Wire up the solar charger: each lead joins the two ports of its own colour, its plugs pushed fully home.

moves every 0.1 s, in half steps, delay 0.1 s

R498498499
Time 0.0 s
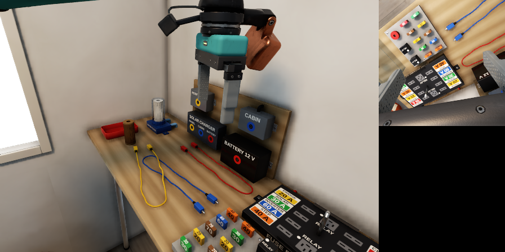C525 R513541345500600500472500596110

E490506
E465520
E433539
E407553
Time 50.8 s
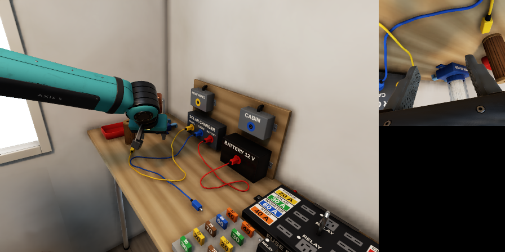C525 R471596416498578563400500497064

R441498468494458499500
R452498474494466501500
R463498482496474501500
R478500488
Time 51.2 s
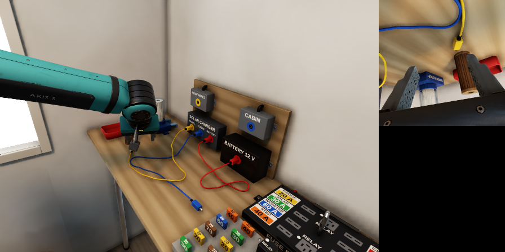C525 R461596411484580558404500474068

R487500494498492499503
hold
hold
hold
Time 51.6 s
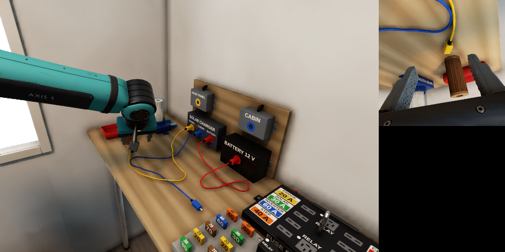C525 R458596409480581555406500467071

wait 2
R494504506500508500490
R487510512502518501473
R477518524502530501500
R472526531502538501483
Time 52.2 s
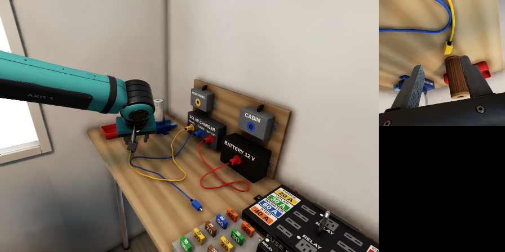C525 R458597410482581556405500470044

R465534538500544500500
R467540542500544500500
R474548541500534498500
R485554537502520498500
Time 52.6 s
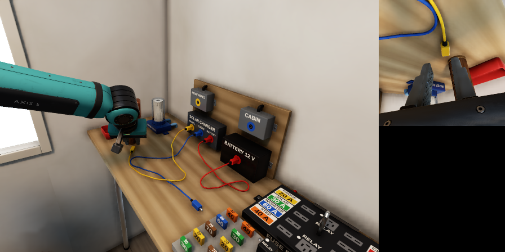C525 R453602416495581558400499492027

R493552528
R496542518500504500500
R496526508
hold
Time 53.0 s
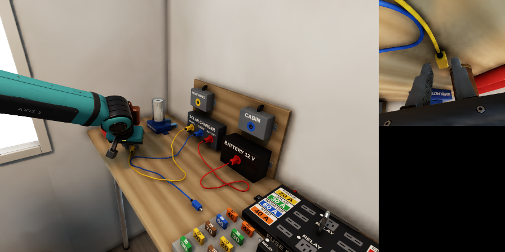C525 R451611421500581559400500501027

hold
hold
R498498500502500500473
hold
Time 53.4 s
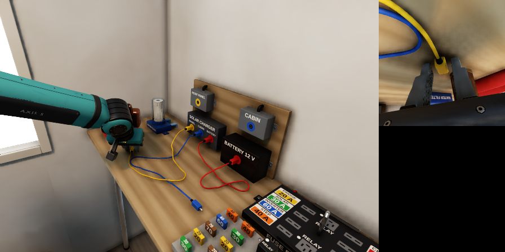C525 R451612422501581559400500502027

hold
R500498498500500500500
R500486498500502500500
R500466500500508500500
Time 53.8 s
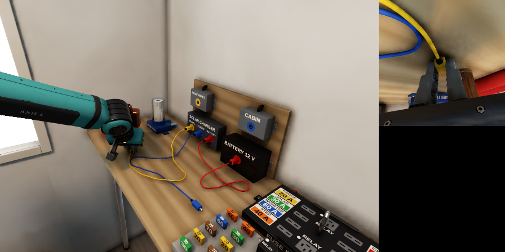C525 R451612422501581559400499502013

R498448500500512500500
R498440500500514500500
R500450498500512500500
R500468498
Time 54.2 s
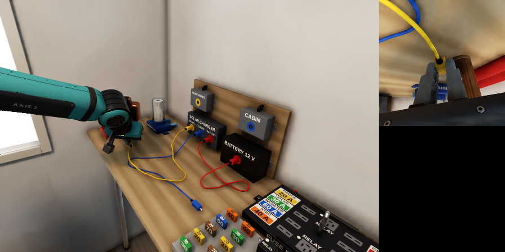C525 R451605422504581559400499508013

hold
hold
hold
hold
R504480496500508500500
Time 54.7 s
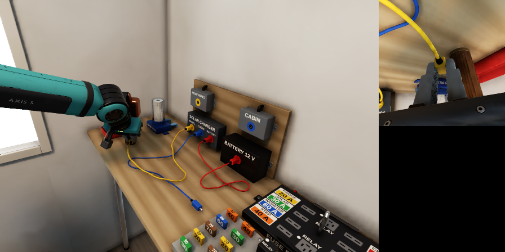C525 R451602422505581559401499510013

R513458491500516500500
R529434491500528498500
R546422496500536498500
R565418509500542498500
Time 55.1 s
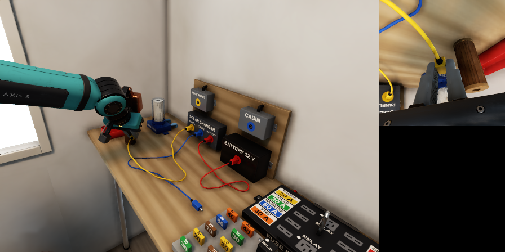C525 R454596421511581558402499520013

R579424521500546498500
R594434535501546498500
R603444548501548497500
R610452556502548499500
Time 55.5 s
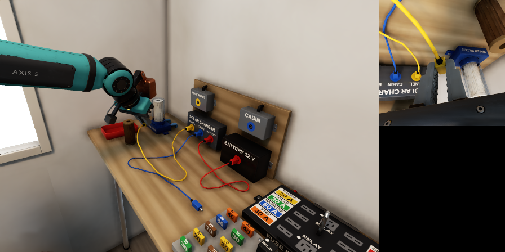C525 R467584424525581553410500543013

R614456562502548499500
R613460562501546497500
R612462561500546497500
R607464555500542497500
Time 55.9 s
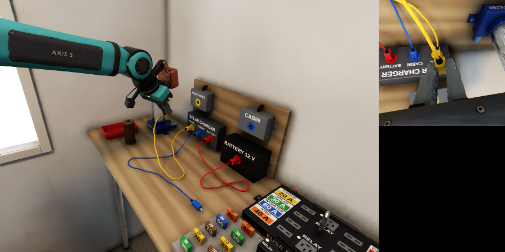C525 R486577434538581545424500565013

R596468548501536499500
R580476535501528499500
R560482523501520498500
R537488512
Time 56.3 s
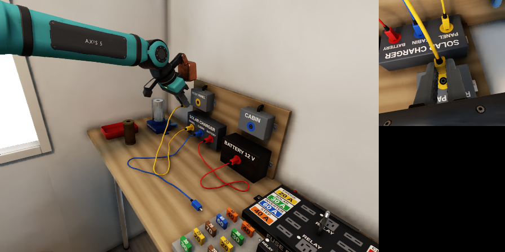C525 R501573442547581537438500579013

hold
hold
hold
hold
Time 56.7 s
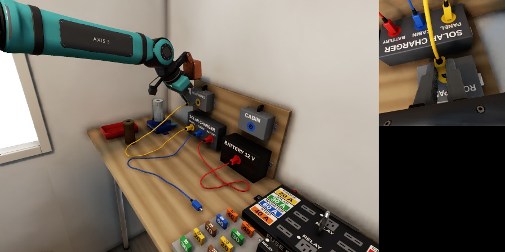C525 R505572443548580535441500581013

hold
hold
hold
hold
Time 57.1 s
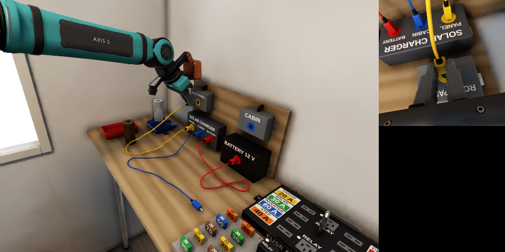C525 R505572443548580535441500581013

hold
hold
R503498500
R506498502
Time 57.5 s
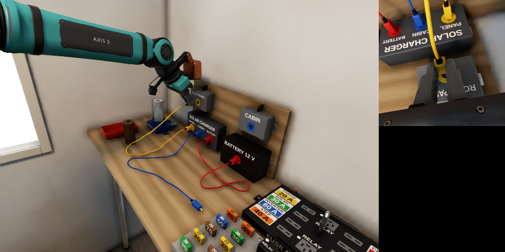C525 R505572443548580535441500581013

R509498504
R509498504
R509498504
R510498507
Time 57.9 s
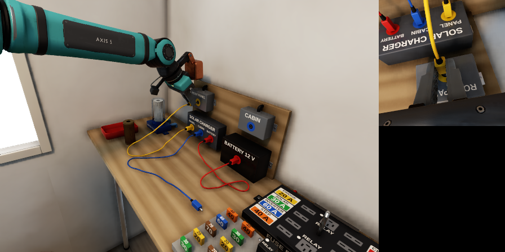C525 R506572444548580535441500581013

R510498507
R511498508
R512496507
R516498509
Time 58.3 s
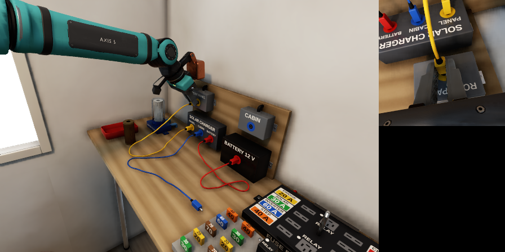C525 R508573446548580535441500581013

R517498510
R517498510
hold
R513498507500500497500
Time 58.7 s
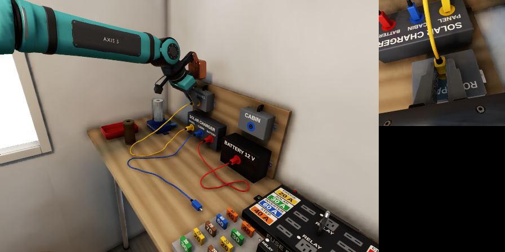C525 R509572446547581534441500581013

R509498504
R504498501
R501498498
R498498496
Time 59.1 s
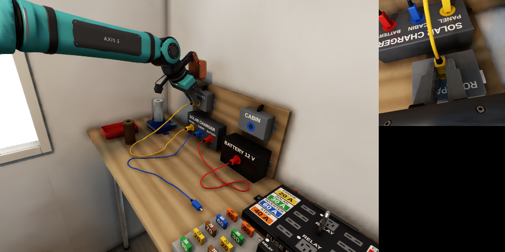C525 R509572446547581534441500581013

hold
hold
hold
R498498496500500500513
